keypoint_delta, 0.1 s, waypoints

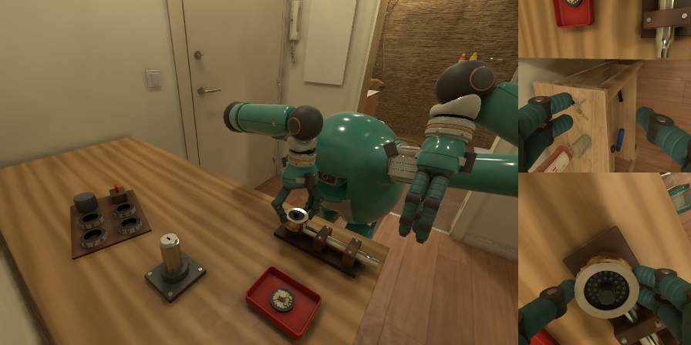R 100 367 476, 1 100 0, 92 -1 39, 51, tips 0 -33 145, 12 34 146, -12 35 146. L 265 254 303, -23 90 -37, 63 43 65, 59, tips 0 38 146, 12 -38 146, -12 -38 147. Base. Camera 430, 1 46 89, 100 -2 0

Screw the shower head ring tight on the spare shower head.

R500500500509499530491499467t500528491i500477494m500477494 L501500500502502503496498497t500500500i500500500m500500500 B500500500
